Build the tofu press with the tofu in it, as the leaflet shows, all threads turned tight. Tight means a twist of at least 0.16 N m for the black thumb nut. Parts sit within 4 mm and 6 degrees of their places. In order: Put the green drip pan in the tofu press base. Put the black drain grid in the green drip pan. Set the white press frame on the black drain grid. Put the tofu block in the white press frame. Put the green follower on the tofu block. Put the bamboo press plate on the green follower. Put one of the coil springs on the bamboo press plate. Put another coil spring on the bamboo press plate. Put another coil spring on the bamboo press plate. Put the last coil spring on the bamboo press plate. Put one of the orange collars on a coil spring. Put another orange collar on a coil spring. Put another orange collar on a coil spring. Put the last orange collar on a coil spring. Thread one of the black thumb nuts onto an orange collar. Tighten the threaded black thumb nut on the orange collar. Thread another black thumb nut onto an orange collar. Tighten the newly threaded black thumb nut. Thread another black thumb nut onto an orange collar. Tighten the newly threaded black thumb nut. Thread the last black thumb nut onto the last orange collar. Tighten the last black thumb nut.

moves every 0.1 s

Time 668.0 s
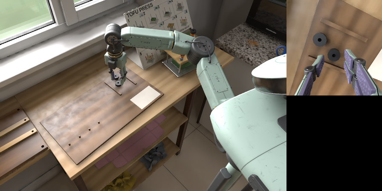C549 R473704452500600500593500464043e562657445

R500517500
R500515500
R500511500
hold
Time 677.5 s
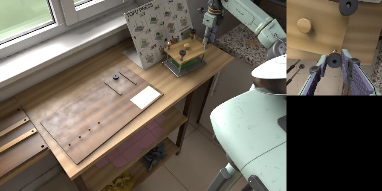C549 R584678495500600500571500570029e634643425

R501503502501518499500
R501503502500518500500e501501500
R501503502500520500500e503507503
R501503501501533499500e502505502
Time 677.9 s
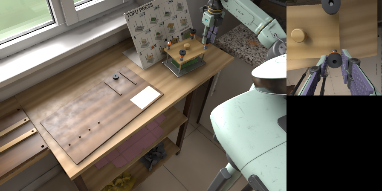C549 R584678495500600500589500546029e634643426

R501503501500545500500
R501503501500551500500e501502501
R502503501500552499500
R502503501500553500500e502504501
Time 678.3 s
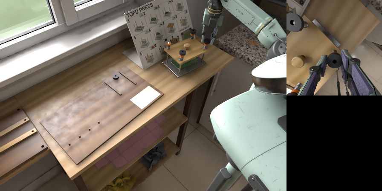C549 R584678495500600500596500472029e634643425

R502503501501552500500
R501503501500553500500e501502500
R501503501500552500500e502503501
R501503501500552500500
